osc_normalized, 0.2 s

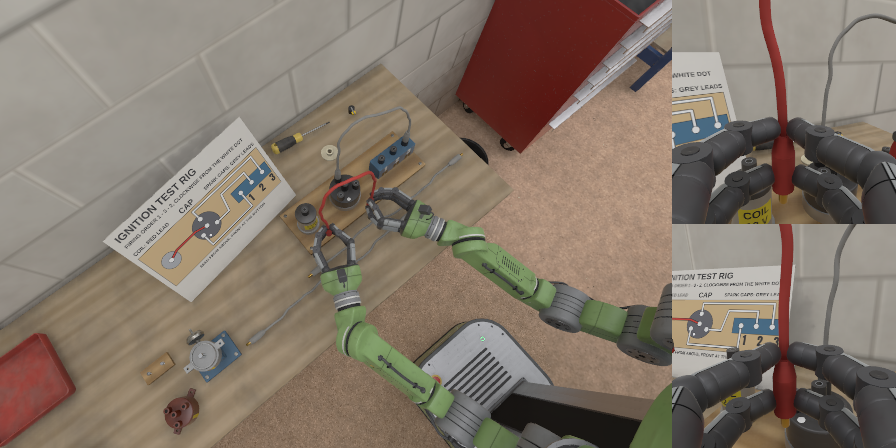R 677 63 172, 90 44 1, 44 -90 -1, 3, tips 18 -9 146, 18 10 146, -18 13 146, -18 -13 146. L 674 202 200, 91 -41 0, -41 -91 -2, 3, tips 19 9 147, 18 -10 146, -18 -13 146, -18 13 146. Base. Camera 436 348 1099, 26 -18 -95, -62 -78 -2

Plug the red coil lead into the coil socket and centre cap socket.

[0.079, -0.021, 0.066, 0.000, 0.000, 0.000, 1.00, 0.000, 0.000, 0.000, 0.000, 0.000, 0.000, 0.000, 0.000, 0.000, 0.000, 0.000, 0.000, 0.078, 0.019, 0.062, 0.000, 0.000, 0.000, 1.00, 0.000, 0.000, 0.000, 0.000, 0.000, 0.000, 0.000, 0.000, 0.000, 0.000, 0.000, 0.000, 0.000, 0.000, 0.000]
